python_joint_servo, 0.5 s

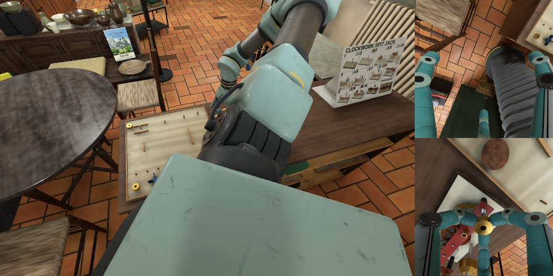R joints 29 116 -82 110 -91 43 -156, 150 -617 111, 0 0 -100, 73 -69 0, 21, tips 0 -19 132, 16 8 132, -15 9 131. L joints 112 20 -93 91 -107 115 -57, 488 56 375, 0 0 -100, 0 -100 0, 142, tips 0 82 147, 71 -41 147, -71 -41 147. Torso joints 387. Base. Head -71 53. Camera 48 -73 653, 19 -57 -80, -95 -33 0
right.servo_j([0.506, 2.017, -1.425, 1.924, -1.594, 0.748, -2.719])
right.gripper.move(0.021)
right.move_thumb(0.000, -0.019, 0.132)
right.move_index(0.016, 0.008, 0.132)
right.move_middle(-0.015, 0.009, 0.131)
left.servo_j([1.959, 0.344, -1.631, 1.586, -1.870, 2.006, -0.992])
left.gripper.move(0.142)
left.move_thumb(0.000, 0.082, 0.147)
left.move_index(0.071, -0.041, 0.147)
left.move_middle(-0.071, -0.041, 0.147)
torso.move(0.387)
base.move(0.000, 0.000, 0.000)
head.move(-1.239, 0.925)

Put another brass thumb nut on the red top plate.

right.servo_j([0.501, 1.989, -1.444, 1.909, -1.609, 0.721, -2.694])
right.gripper.move(0.006)
right.move_thumb(0.000, -0.015, 0.130)
right.move_index(0.010, 0.005, 0.128)
right.move_middle(-0.009, 0.005, 0.127)
left.servo_j([1.959, 0.343, -1.631, 1.585, -1.870, 2.006, -0.992])
